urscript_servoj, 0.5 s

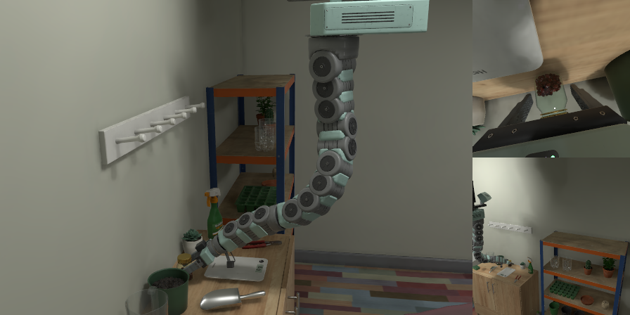R joints 27 -3 -14 18 26 -8 -67, 634 38 39, 82 6 -57, -7 100 0, 90. Torso joints 524. Base. Camera 138 1452 839, 19 -95 -25, -98 -19 -3
servoj([0.4761, -0.0511, -0.2360, 0.3205, 0.4516, -0.1355, -1.1615])
rq_move(46)
set_torso([0.524])
set_base([0.000, 0.000, 0.0000])

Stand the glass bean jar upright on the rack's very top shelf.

servoj([0.4774, -0.0506, -0.2351, 0.3205, 0.4520, -0.1364, -1.1602])
rq_move(134)
